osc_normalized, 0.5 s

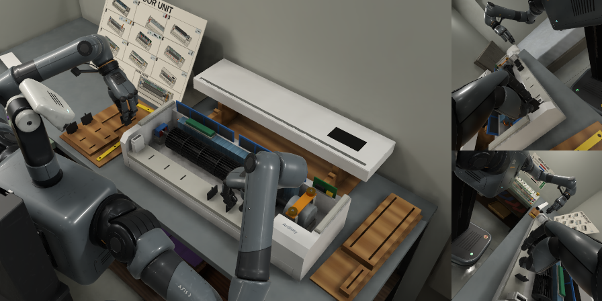R 309 -342 226, 2 7 -100, 11 99 7, 15, tips 16 31 123, 25 63 125, 6 62 124, -13 40 67. L 466 149 198, -1 -8 -100, 22 97 -9, 0, tips 16 -39 123, 24 -53 125, 6 -54 124, -13 -42 56. Base. Camera -378 -718 1165, 62 37 -69, 51 -86 0

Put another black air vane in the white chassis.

[0.000, 0.000, 0.000, 0.000, 0.000, 0.000, 0.68, 0.000, 0.000, 0.000, 0.000, 0.000, 0.000, 0.000, 0.000, 0.000, 0.000, 0.000, 0.000, -0.120, -0.713, 0.113, 0.019, -0.007, 0.013, 1.00, 0.000, 0.000, 0.000, 0.000, 0.000, 0.000, 0.000, 0.000, 0.000, 0.000, 0.000, 0.000, 0.000, 0.000, 0.000]
